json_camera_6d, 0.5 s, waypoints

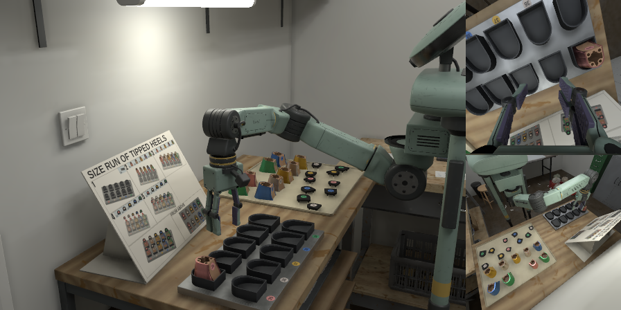R -19 164 1144, 3 96 27, -78 19 -60, 57. Base. Camera 1451, -2 -96 -29
{"arm": {"position": [-0.019, 0.164, 1.144], "rotation": [0.629, 0.190, -0.754, -0.777, 0.188, -0.601], "gripper": 0.057}, "base": [0.000, 0.000, 0.000]}

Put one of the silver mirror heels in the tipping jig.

{"arm": {"position": [0.024, 0.128, 1.260], "rotation": [-0.042, 0.219, -0.975, -0.999, 0.008, 0.045], "gripper": 0.057}, "base": [0.000, 0.000, 0.000]}
